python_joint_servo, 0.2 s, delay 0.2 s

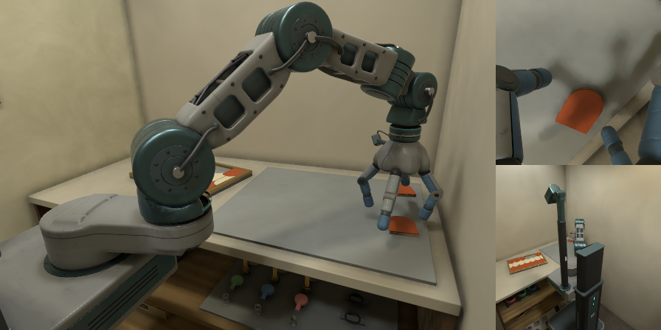R joints 73 -31 45 72 -1 63 59, 468 -479 50, 0 0 -100, -17 -98 0, 94, tips 0 -55 157, 124 0 138, 0 58 158, -124 0 138. Torso joints 586. Base. Camera -218 -453 379, 84 43 -33, 43 -90 -5
arm.servo_j([1.280, -0.548, 0.779, 1.260, -0.011, 1.101, 1.024])
arm.gripper.move(0.094)
arm.move_thumb(0.000, -0.055, 0.157)
arm.move_index(0.124, 0.000, 0.138)
arm.move_middle(0.000, 0.058, 0.158)
arm.move_ring(-0.124, 0.000, 0.138)
torso.move(0.586)
base.move(0.000, 0.000, 0.000)

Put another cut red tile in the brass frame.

arm.servo_j([1.318, -0.552, 0.788, 1.240, -0.002, 1.112, 0.706])
arm.gripper.move(0.063)
arm.move_thumb(0.000, -0.040, 0.157)
arm.move_index(0.124, 0.000, 0.139)
arm.move_middle(0.000, 0.040, 0.158)
arm.move_ring(-0.123, 0.000, 0.138)
